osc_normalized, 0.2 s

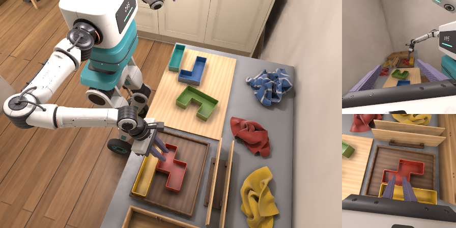R 430 -474 90, 43 -1 -90, -4 -100 -1, 25. L 370 192 334, 25 -96 -10, -97 -24 -7, 128. Base. Camera 539 -786 935, -13 50 -85, 97 25 0

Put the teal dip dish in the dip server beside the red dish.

[-0.017, 0.295, 0.059, 0.011, 0.036, 0.011, 0.62, 0.000, 0.000, 0.000, 0.000, 0.000, 0.000, -1.00, 0.000, 0.000, 0.000]
